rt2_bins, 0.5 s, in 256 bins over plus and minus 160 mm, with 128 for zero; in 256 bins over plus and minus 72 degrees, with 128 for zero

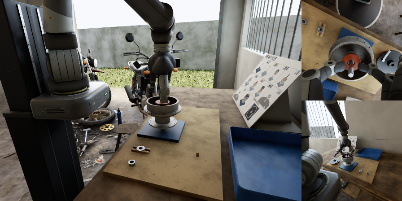R 430 1 142, 0 0 -100, -18 98 0, 29, tips 0 -27 158, 30 125 157, 0 25 160, -30 123 158. Camera 475 -635 361, -13 93 -33, 99 13 -3

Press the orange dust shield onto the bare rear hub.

0 128 128 117 128 128 128 206 128 128 128 128 128 128 128 128 128 128 128 128
